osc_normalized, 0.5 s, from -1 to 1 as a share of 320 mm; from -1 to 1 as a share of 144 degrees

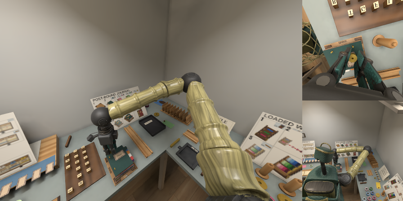R 542 -20 118, 1 2 -100, 93 -36 0, 20. Base. Head -29 30. Camera 129 -45 633, 76 -42 -50, -49 -87 0

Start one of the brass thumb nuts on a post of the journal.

[-0.008, -0.004, -0.045, -0.002, -0.002, 0.016, 0.73, 0.000, 0.000, 0.000, 0.000, 0.000]
